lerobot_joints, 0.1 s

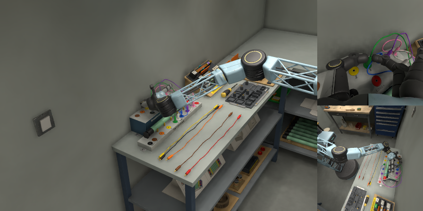R joints 21 89 66 68 28 -78 10, 1075 -37 127, 71 -61 -35, -60 -79 15, 7, tips 0 -17 158, 30 125 157, 0 13 161, -30 125 157. Torso joints 603. Base. Camera 141 1331 1099, 46 -71 -52, -86 -51 -7
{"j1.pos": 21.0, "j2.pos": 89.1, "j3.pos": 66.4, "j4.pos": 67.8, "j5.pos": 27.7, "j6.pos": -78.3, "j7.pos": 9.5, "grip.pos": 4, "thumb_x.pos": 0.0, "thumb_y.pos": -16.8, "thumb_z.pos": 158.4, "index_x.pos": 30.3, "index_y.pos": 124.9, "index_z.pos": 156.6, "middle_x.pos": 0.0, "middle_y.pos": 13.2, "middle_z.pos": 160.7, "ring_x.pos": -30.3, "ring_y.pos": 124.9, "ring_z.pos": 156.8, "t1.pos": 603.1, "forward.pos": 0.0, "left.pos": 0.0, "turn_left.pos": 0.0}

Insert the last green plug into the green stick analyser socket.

{"j1.pos": 21.0, "j2.pos": 89.4, "j3.pos": 66.5, "j4.pos": 67.2, "j5.pos": 28.6, "j6.pos": -77.7, "j7.pos": 8.8, "grip.pos": 0, "thumb_x.pos": 0.0, "thumb_y.pos": -8.6, "thumb_z.pos": 153.3, "index_x.pos": 30.3, "index_y.pos": 119.9, "index_z.pos": 161.1, "middle_x.pos": 0.0, "middle_y.pos": -0.8, "middle_z.pos": 152.2, "ring_x.pos": -30.3, "ring_y.pos": 121.3, "ring_z.pos": 160.3, "t1.pos": 603.0, "forward.pos": -0.1, "left.pos": 0.0, "turn_left.pos": 0.0}
